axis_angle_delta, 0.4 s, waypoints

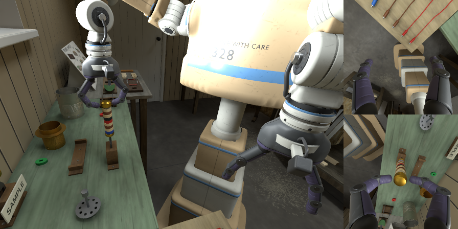R 342 -331 215, 0 0 -100, 85 -53 0, 35, tips 0 -26 130, 0 26 130. L 392 117 189, 0 0 -100, 0 -100 0, 126, tips 0 75 146, 0 -74 147. Base. Camera 674 32 454, -80 -35 -48, -44 89 8

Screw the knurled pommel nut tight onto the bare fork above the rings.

right position: 0.0 0.1 0.1; rotation: 0.02 0.03 -1.00 3.5; gripper: 0.8; thumb: 0.0 0.9 0.0; index: 0.0 -0.9 0.0
left position: 0.0 0.0 0.0; rotation: -0.99 0.07 -0.08 0.1
